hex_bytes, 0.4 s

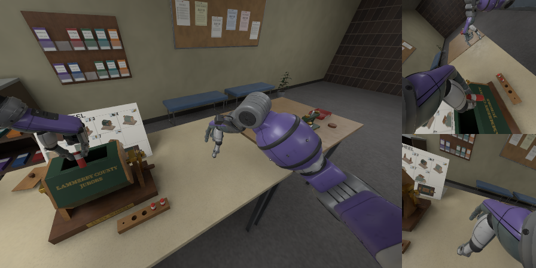R 35 328 389, -25 97 -7, -28 0 96, 48, tips 15 4 125, 15 91 125, 6 44 74, -10 41 66. L -335 260 277, -8 100 6, -79 -3 -61, 5, tips 15 -30 124, 17 -56 126, 7 -45 63, -10 -43 56. Base. Head -15 35. Camera 1350, 0 57 82, 100 0 0

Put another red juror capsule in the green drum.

80080080080080080080180080080080080080080080080080080080059987BAC5866880943FFF800800800800800800800800800800800800800800800800800
